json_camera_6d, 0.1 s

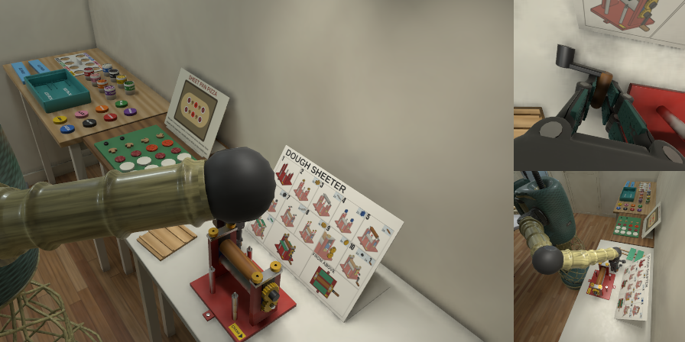R -80 219 1231, -5 82 58, 51 51 -69, 20. Base. Camera 913, 3 -82 -58
{"arm": {"position": [-0.080, 0.219, 1.231], "rotation": [0.857, -0.264, 0.443, 0.514, 0.514, -0.687], "gripper": 0.020}, "base": [0.000, 0.000, 0.000]}

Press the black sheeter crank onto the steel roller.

{"arm": {"position": [-0.080, 0.216, 1.229], "rotation": [0.857, -0.265, 0.443, 0.514, 0.514, -0.687], "gripper": 0.000}, "base": [0.000, 0.000, 0.000]}
